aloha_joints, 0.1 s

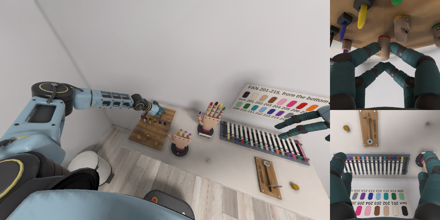R joints 114 72 -94 109 103 -105 -51, 419 -329 316, 0 0 -100, 0 100 0, 112, tips 19 -66 131, 19 66 131, -19 66 131, -19 -66 131. L joints 85 53 -118 92 -98 18 95, 579 207 48, 50 -40 -77, 62 78 0, 10, tips 19 12 129, 19 -14 130, -19 -5 130, -19 4 131. Torso joints 721. Base. Camera 128 25 619, 63 22 -75, 33 -94 0
[1.478, 0.934, -2.051, 1.600, -1.713, 0.320, 1.651, 0.09, 0.019, 0.012, 0.129, 0.019, -0.014, 0.130, -0.019, -0.005, 0.130, -0.019, 0.004, 0.131, 1.985, 1.263, -1.637, 1.911, 1.802, -1.837, -0.897, 1.00, 0.019, -0.066, 0.131, 0.019, 0.066, 0.131, -0.019, 0.066, 0.131, -0.019, -0.066, 0.131, 0.721, 0.000, 0.000, 0.000]

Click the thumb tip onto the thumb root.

[1.522, 1.002, -1.984, 1.653, -1.438, 0.449, 1.295, 0.00, 0.019, -0.014, 0.114, 0.019, 0.026, 0.102, -0.019, 0.031, 0.099, -0.019, -0.034, 0.097, 1.985, 1.264, -1.637, 1.912, 1.802, -1.838, -0.896, 1.00, 0.019, -0.066, 0.131, 0.019, 0.066, 0.131, -0.019, 0.066, 0.131, -0.019, -0.066, 0.131, 0.721, 0.000, 0.000, 0.000]
